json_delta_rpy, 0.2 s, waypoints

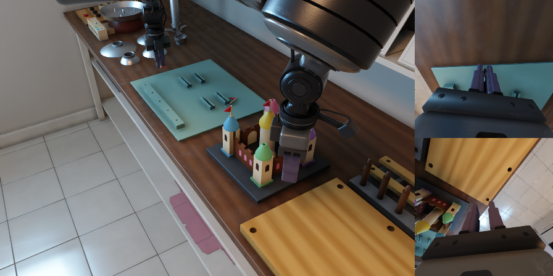R 304 -295 229, -1 1 -100, -46 -89 -1, 24. L 88 609 47, 2 -1 -100, 99 11 1, 9. Base. Camera 67 -816 748, 11 78 -61, 98 -17 -4

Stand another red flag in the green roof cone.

{"right": {"position": {"x": 3.8, "y": 55.6, "z": 9.0}, "rotation": {"roll": 1.4, "pitch": 2.7, "yaw": -12.0}}, "left": {"position": {"x": 19.4, "y": -37.5, "z": 33.9}, "rotation": {"roll": -4.3, "pitch": -3.5, "yaw": 5.1}, "grip": 0.06}, "base": {"forward": -0.1, "left": 0.0, "turn_left": 0.0}}
